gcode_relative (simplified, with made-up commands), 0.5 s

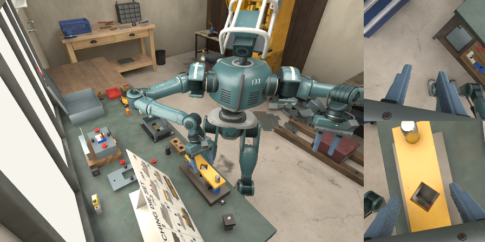R 413 -132 104, 29 29 -91, 71 -71 0, 74. L 387 295 250, 30 -5 -95, -19 -98 -1, 38. Base. Camera 982 -98 788, -77 -17 -61, -19 98 -3

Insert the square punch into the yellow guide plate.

T1 G91 G1 X29.0 Y17.9 Z47.3 A0.0 B0.0 C-4.0 S73.8
